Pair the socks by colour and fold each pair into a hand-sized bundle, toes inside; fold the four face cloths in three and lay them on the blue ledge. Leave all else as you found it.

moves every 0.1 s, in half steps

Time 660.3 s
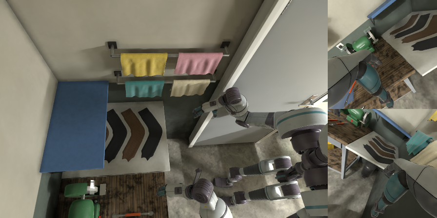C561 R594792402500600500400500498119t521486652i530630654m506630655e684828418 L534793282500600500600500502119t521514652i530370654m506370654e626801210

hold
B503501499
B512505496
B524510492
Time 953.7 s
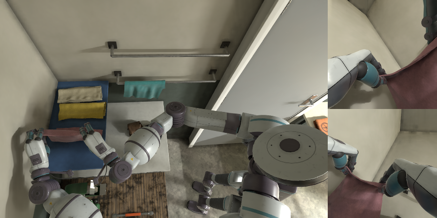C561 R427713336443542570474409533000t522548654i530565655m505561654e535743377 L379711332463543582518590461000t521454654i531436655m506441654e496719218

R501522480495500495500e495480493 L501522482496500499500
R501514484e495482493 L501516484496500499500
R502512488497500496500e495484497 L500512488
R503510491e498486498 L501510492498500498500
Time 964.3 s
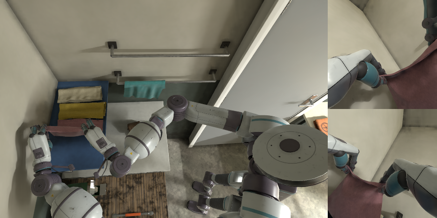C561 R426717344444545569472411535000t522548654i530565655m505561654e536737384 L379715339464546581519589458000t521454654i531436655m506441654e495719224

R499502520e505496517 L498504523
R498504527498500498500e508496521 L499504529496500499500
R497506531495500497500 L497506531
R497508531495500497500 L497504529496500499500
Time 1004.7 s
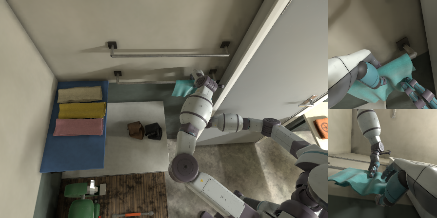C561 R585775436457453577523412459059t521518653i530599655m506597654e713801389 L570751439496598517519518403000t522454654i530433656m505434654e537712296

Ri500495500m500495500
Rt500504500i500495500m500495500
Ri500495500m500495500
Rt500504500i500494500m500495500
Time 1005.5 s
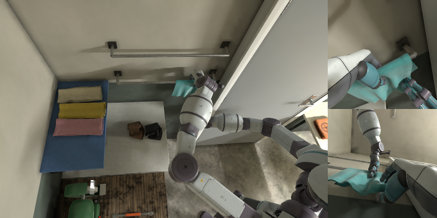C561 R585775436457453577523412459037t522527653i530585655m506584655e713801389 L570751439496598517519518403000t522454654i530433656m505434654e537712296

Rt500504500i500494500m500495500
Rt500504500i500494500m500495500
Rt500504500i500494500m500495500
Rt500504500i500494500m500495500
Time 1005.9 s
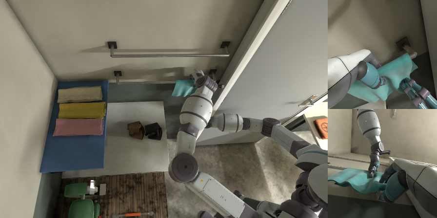C561 R585775436457453577523412459025t522532653i529577655m506578655e713801389 L570751439496598517519518403000t522454654i530433656m505434654e537712296

Rt500505500i500494500m500495500
Rt500505500i500494500m500495500
Rt500505500i500494500m500494500
Rt499505500i500493500m500494500
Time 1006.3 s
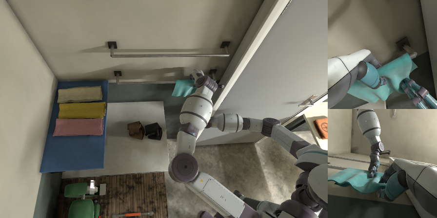C561 R585775436457453577523412459012t522537653i529570655m506571655e713801389 L570751439496598517519518403000t522454654i530433656m505434654e537712296

Rt499505500i500493500m500494500
Rt500505500i500493499m500494500
Rt500505500i500494499m500494500
Rt500505500m500494499
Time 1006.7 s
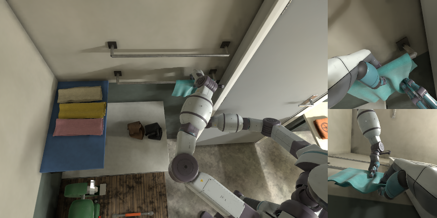C561 R585775436457453577523412459001t521542654i530563655m506563655e713801389 L570751439496598517519518403000t522454654i530433656m505434654e537712296

Rt500506500
Rt500503499m500499499
Rt501511496i500492497m500497498
Rt502522493i499486495m501493497
Rt503531489i499481492m501490496
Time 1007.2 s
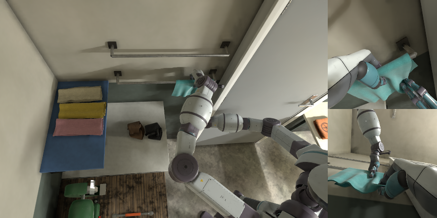C561 R585775436457453577523412459000t521543654i530561654m506560654e713801389 L570751439496598517519518403000t522454654i530433656m505434654e537712296

hold
hold
R500502500
hold
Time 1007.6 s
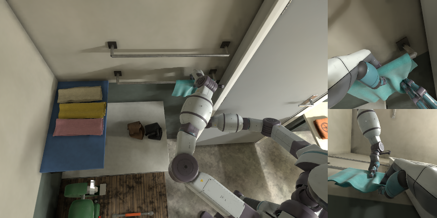C561 R585775436457453577523412459000t520544654i527562654m506559654e713801389 L570751439496598517519518403000t522454654i530433656m505434654e537712296

R500504500
hold
R500504500
hold
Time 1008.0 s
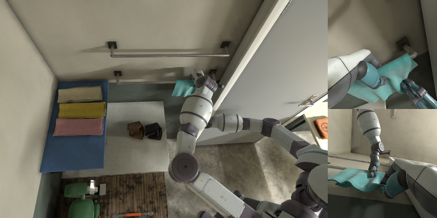C561 R585775436457453577523412459000t520544654i527562654m506559654e712801389 L570751439496598517519518403000t522454654i530433656m505434654e537712296

R500504502
hold
R500504500
hold
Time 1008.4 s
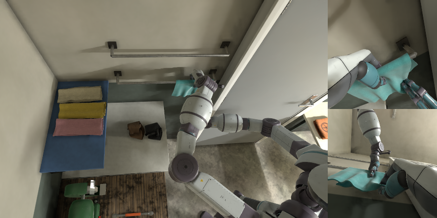C561 R585776436457453577523412459000t520544654i527562654m506559654e712802389 L570751439496598517519518403000t522454654i530433656m505434654e537712296

R500504500
hold
R500504502
hold
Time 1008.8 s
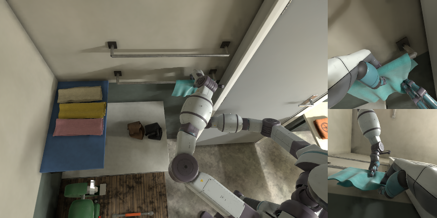C561 R585777436457453577523412459000t520544654i527562654m506559654e712802388 L570751439496598517519518403000t522454654i530433656m505434654e537712296

R500504500
R498504500
hold
R500502500
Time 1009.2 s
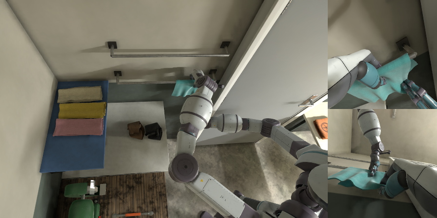C561 R585777436457453577523412459000t520544654i527562654m506559654e712802388 L570751439496598517519518403000t522454654i530433656m505434654e537712296

R500504500
R500504502
R500504502
hold
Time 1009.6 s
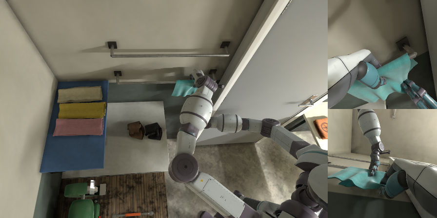C561 R585778437457453577523412459000t520544654i527562654m506559654e712802388 L570751439496598517519518403000t522454654i530433656m505434654e537712296

R500502500
R500502500
hold
R500502500
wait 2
Lt500490497i499507497m501503499
R500498500 Lt500501499i499496499m500492500
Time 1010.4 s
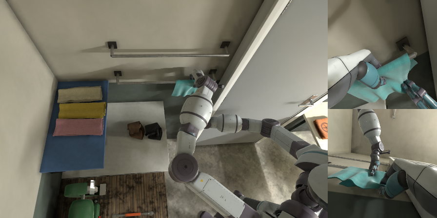C561 R585778437457453577523412459000t520544654i527562654m506559654e711802388 L570751439496598517519518403001t522454654i530432656m506433655e537712296

Lt500516500i500482500m500484500
R502496500 L500500498t500525500i500479500m500478500
R502494498 Li500483499m500485500
R502492498 L500500498i500488499m500487500
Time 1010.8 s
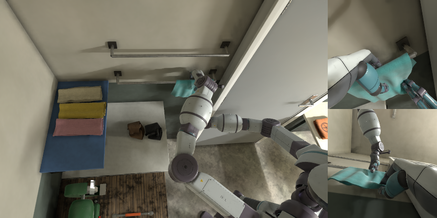C561 R585777436457453577523412459000t520544654i527562654m506559654e712802388 L570751439496598517519518403045t521477654i530411655m506412654e536712296

R502492498 Lt500503500m500493500
R502494500 L500500498i500497500
R500494500 L502500498
R500492498
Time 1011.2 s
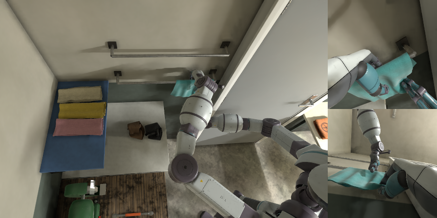C561 R585776436457453577523412459000t520544654i527562654m506559654e713802389 L570751439496598517519518403052t521479654i530406654m506406655e536712296

R500492498e501492508 L500500498
R502494498 L500500498e500492498
R502494500 L500500498
R502494500
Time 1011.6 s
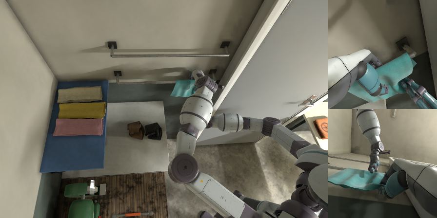C561 R585774436457453577523412459000t520544654i527562654m506559654e713800390 L570751438496598518519518404052t521479654i530406654m506406655e536711295

hold
R500498500
hold
L500500498
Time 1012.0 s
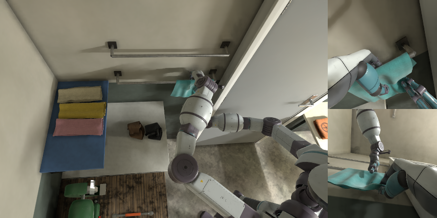C561 R585774436457453577523412459000t520544654i527562654m506559654e713800390 L570751438496598517519518403052t521479654i530406654m506406655e536711295

hold
hold
hold
L500492502
L500484500
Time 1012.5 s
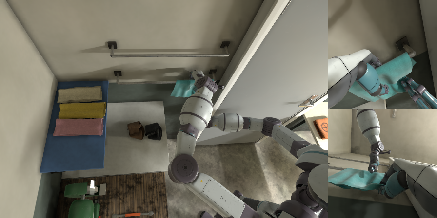C561 R585774436457453577523412459000t520544654i527562654m506559654e713800390 L570751438496598517519518403052t521479654i530406654m506406655e536711295

L500474500
L500468500
L502460500
L500454500
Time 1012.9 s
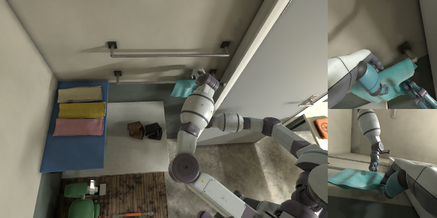C561 R585774436457453577523412459000t520544654i527562654m506559654e713800390 L570744438496598517519518403052t521479654i530406654m506406655e536708295

L500454500e504472501
L500458498e501474496
L498462488508498501500e491484483
L492462479517496503500e478492463
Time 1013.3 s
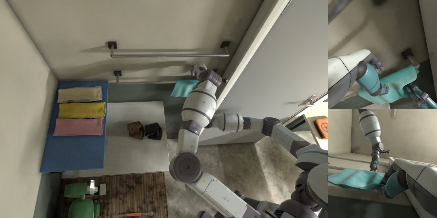C561 R585774436457453577523412459000t520544654i527562654m506559654e713801390 L570735437496598519520520404052t521479654i530406654m506406655e536703294

L487468474521496505500e472498456
L487480472517498503500
L490484477512498502500
L493488483508498501500
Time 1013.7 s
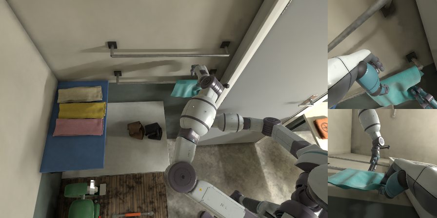C561 R585774436457453577523412459000t520544654i527562654m506559654e713800390 L567729432493595532521532408052t521479654i530406654m506406655e531703286

hold
L500500498
L498500500500500500500
L498500500
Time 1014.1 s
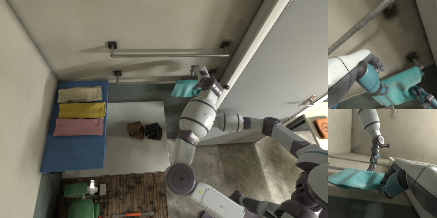C561 R585774436457453577523412459000t520544654i527562654m506559654e713800390 L567729431492594533521534408052t521479654i530406654m506406655e530704284

hold
hold
hold
L496500490504498501500
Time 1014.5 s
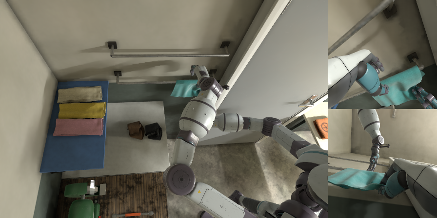C561 R585774436457453577523412459000t520544654i527562654m506559654e713800390 L567729431493594533522534408052t521479654i530406654m506406655e530704284

R502500498 L491500481509498503500t500503500i500496500m500496500
R501500494 L484502466513496504500t500507500i500493500m500493500
R499498492 L481502457517494505500t500510500i500490500m500490500
R498498490500498500500 L477502449521494507500t500511500i500489500m500490500e469528438
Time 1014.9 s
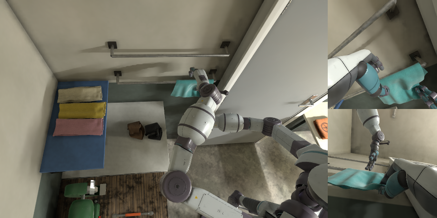C561 R585774435457453577523412459000t520544654i527562654m506559654e714801390 L564729425489590541523543413066t521485654i530399655m506399655e526707276

R500498490 L477504447526492508500t500511500i500490500m500490500e469534434
R503500491 L475504449528492508500i500493500
R501502494 L476510455526492508500
R499498494500498500500 L478506465526492510500
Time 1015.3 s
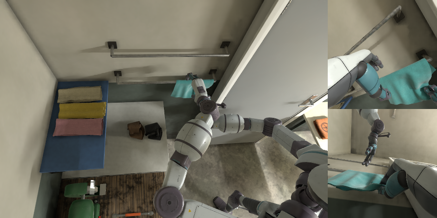C561 R586774433456453577523411460000t520544654i527562654m506559654e714801389 L559729415481580557525560424086t521495654i530389655m505389655e520716263

R499498494 L481510473526494510500
R501500494 L484520476526494510500e490562465
R501500494500498500500 L484524476528494511500e495568468
R501498494 L484530478528494511500
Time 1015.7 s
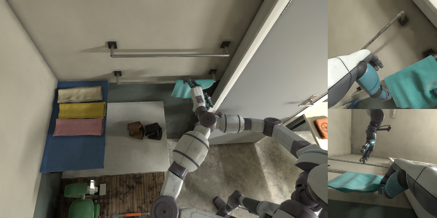C561 R586774432455454576523411460000t520544654i527562654m506559654e715801389 L555731410473566570523575439087t521496654i530388655m505389655e518729255

R501498494 L485536480526496512500
R501500494500498500500 L485542482526494512500
R501500496 L485546484528494511500e510586476
R501500496 L486548488528494511500
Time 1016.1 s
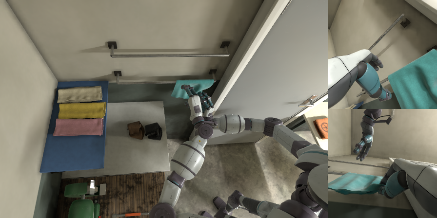C561 R586773431454454576524411460000t520544654i527562654m506559654e716801389 L551738406466548580518588455087t521496654i530388655m505389655e519746249

R501500496498498500500 L488550490528494511500
R501500496 L488550490526494512500
R501500496 L488548492526494512500e523574490
R501498496 L487544496529494513500e524566496
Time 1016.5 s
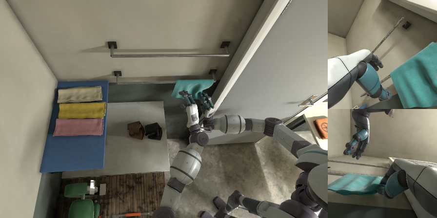C561 R586773430453454576524411461000t520544654i527562654m506559654e716801389 L549746404460532586513595471087t521496654i530388655m505389655e523763246

R501500496500498500500 L488544500529496513500e527562502
R499500496 L488540504527496514500e526556508
R499498496 L489534508527496514500e525548516
R501500496 L490534512527496514500e524542524
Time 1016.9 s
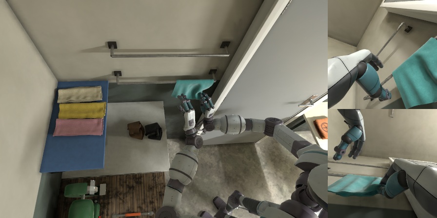C561 R586773429453454575525411462000t520544654i527562654m506559654e717801389 L546753404455508589503600493087t521496654i530388655m505389655e528774247

R501500496500498500500 L488532514527496514500e525536530
L489530518527496514500e527530538
R502500498 L489532520527496514500e528528546
R502502498 L490534524526498512500e529526552
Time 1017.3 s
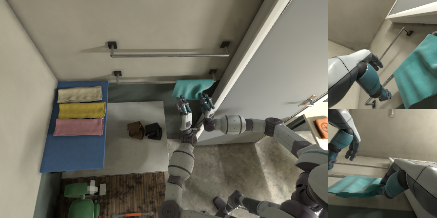C561 R586773428452454575525411462000t520544654i527562654m506559654e717801389 L544758407453485587492599513087t521496654i530388655m505389655e533780254

R499502496 L492534524524498512500
R500498498500498500500 L494518515515498508500
hold
L500500500500498500500
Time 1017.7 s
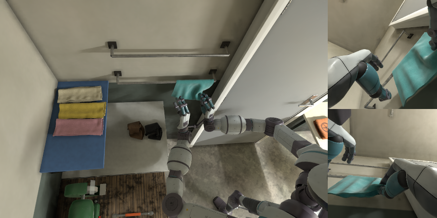C561 R586773428451455575525411462000t520544654i527562654m506559654e718801389 L543762410454472585487596524087t521496654i530388655m505389655e537784262

L500500498
hold
hold
hold
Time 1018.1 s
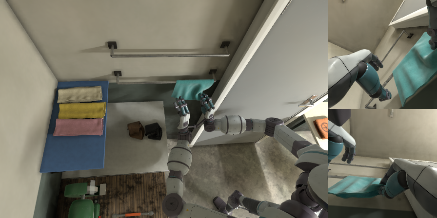C561 R586773427451455575525411462000t520544654i527562654m506559654e718801389 L543763410454473584487596524087t521496654i530388655m505389655e537784262

R500502502 L498500500
hold
hold
hold
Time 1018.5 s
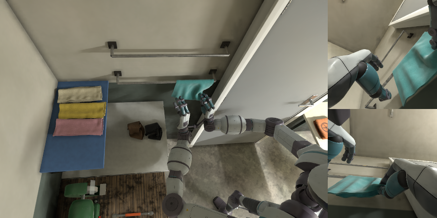C561 R586773428451455575525411462000t520544654i527562654m506559654e718801389 L542763410454473584487596524087t521496654i530388655m505389655e537784262

hold
hold
hold
hold
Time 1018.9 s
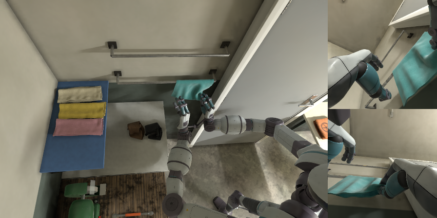C561 R586773428451455575525411462000t520544654i527562654m506559654e718801389 L542763410454473584487596524087t521496654i530388655m505389655e537784262

hold
R500500498 L501506504502500502500
L501512506504500501500
R502500498 L502520510507500503500
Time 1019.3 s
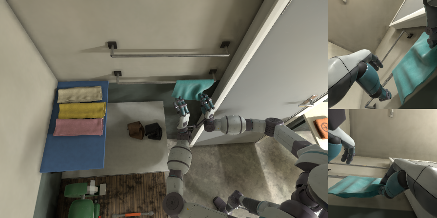C561 R586773427451455575525411462000t520544654i527562654m506559654e718801389 L542764411454471584486596526087t521496654i530388655m505389655e538784263

R502500498 L502524514507500505500
R501500496 L499528518509500505500
R501500496 L499530520511500506500
R501500496 L500528524511498506500
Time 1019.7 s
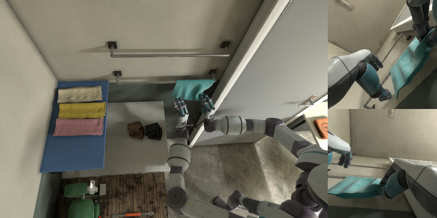C561 R586773426451455575525411462000t520544654i527562654m506559654e718801389 L542770415456462581482593533087t521496654i530388655m505389655e542787270

R502500498 L500526526511498506500
L498520527511498504500
L499516529509500505500
L498510535507500503500
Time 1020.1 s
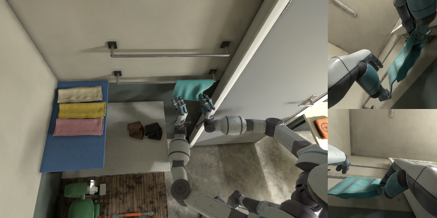C561 R587773426451455575525411462000t520544654i527562654m506559654e718801389 L542773421457455578478589540087t521496654i530388655m505389655e549789280

L498508539
L498506537
L497502533
L497496521
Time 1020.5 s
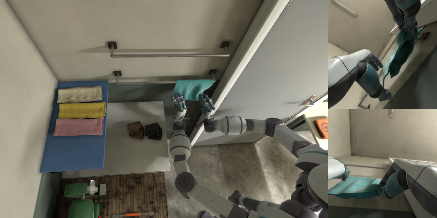C561 R587773426451455575525411462000t520544654i527562654m506559654e718801389 L542774428457454578478589540087t521496654i530388655m505389655e555788289

L499488508
R500500498 L500482500
L500474498
L500476498
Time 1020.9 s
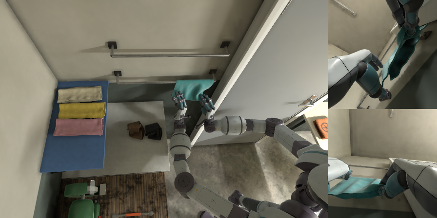C561 R587773426451455575525411462000t520544654i527562654m506559654e718801389 L542770428457454578478589540087t521496654i530388655m505389655e554787289

L500480500
hold
hold
L500500500
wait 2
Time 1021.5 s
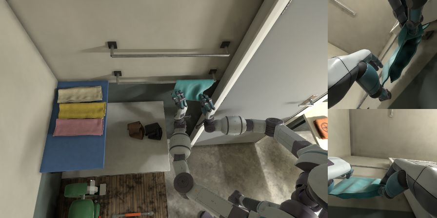C561 R587773426451455575525411462000t520544654i527562654m506559654e718801389 L542768428457454578478589540087t521496654i530388655m505389655e553786289

hold
hold
R502498498
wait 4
Li500502500m500502500
Lt500497500i500505500m500505500
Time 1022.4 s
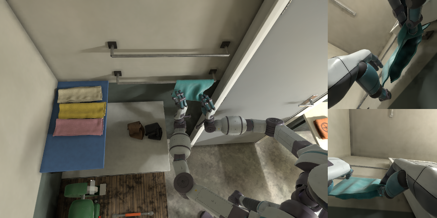C561 R587773426451455575525411462000t520544654i527562654m506559654e719801389 L542768428457454578478589540086t521496654i530389655m505390655e553786289

Li500505500
Lt500497500i500505500m500505500
Lt500497500i500505500m500505500
Lt500497500i500505500m500505500
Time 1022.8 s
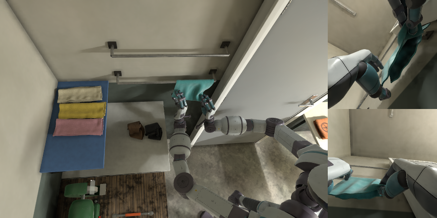C561 R587773426451455575525411462000t520544654i527562654m506559654e719801389 L542768428457454578478589540075t521492654i530396655m506397655e553786289

Lt500497500i500505500m500505500
Lt500497500i500505500m500505500
Lt500497500i500505500m500505500
Lt500496500i500505500m500505500
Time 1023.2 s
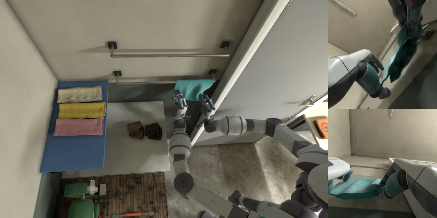C561 R587773426451455575525411462000t520544654i527562654m506559654e719801389 L542768428457454578478589540065t521489654i530403655m506403655e553786289

Lt500496500i500505500m500505500
Lt500496500i500505500m500505500
Lt500496500i500505500m500505500
Lt500495500i500505500m500505500
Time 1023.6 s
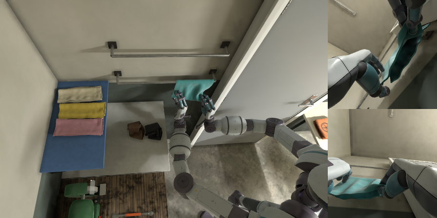C561 R587773426451455575525411462000t520544654i527562654m506559654e719801389 L542768428457454578478589540055t522484654i530408655m506409655e553786289

Lt500495500i500505500m500505500
Lt500495500i500505500m500505500
Lt500495500i500505500m500505500
Lt500494500i500505500m500505500
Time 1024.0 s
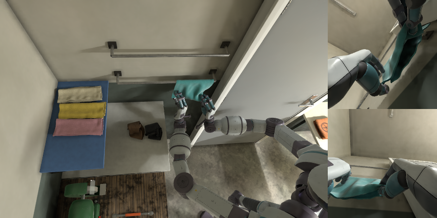C561 R587773426451455575525411462000t520544654i527562654m506559654e719801389 L542768428457454578478589540041t522477654i530416655m506416655e553786289

Lt500494500i500505500m500505500
Lt500494500i500505500m500505500
Lt500494500i500505500m500505500
Lt500494500i500505500m500505500
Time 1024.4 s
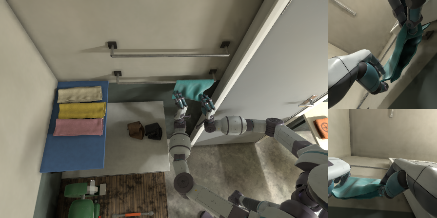C561 R587773426451455575525411462000t520544654i527562654m506559654e719801389 L542768428457454578478589540027t522470654i530422655m506422655e553786289

Lt500494500i500505500m500505500
Lt500494500i500505500m500506500
Lt500493500i500505500m500506500
Lt500493500i500506500m500506500
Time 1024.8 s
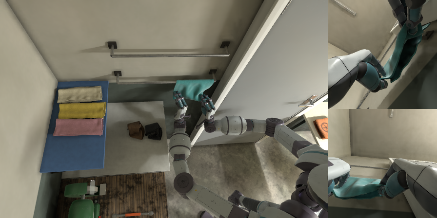C561 R587773426451455575525411462000t520544654i527562654m506559654e719801389 L542768428457454578478589540013t522462654i530428655m506430655e553786289

Lt499493500i500506500m500506500
Lt499493500i500506500m500506500
Lt500493500i500506500m500506500
Lt500493499i500507499m500505499
